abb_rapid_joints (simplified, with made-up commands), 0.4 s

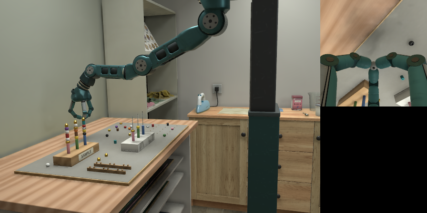R joints 2 56 37 12 -54 161, 713 -6 115, 0 0 -100, -97 -22 0, 10, tips 0 -14 136, 11 6 136, -11 6 136. Torso joints 760. Base. Camera -109 1277 405, 31 -94 -16, -95 -31 -3
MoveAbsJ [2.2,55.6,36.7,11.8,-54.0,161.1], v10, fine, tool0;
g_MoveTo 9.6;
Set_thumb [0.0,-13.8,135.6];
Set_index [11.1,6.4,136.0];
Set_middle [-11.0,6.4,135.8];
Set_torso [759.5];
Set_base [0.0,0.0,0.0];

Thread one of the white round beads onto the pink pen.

MoveAbsJ [2.2,55.9,35.1,12.0,-52.7,160.8], v150, fine, tool0;
g_MoveTo 0.0;
Set_thumb [0.0,-10.1,133.4];
Set_index [4.8,2.8,132.1];
Set_middle [-4.8,2.8,131.1];
Set_torso [800.5];
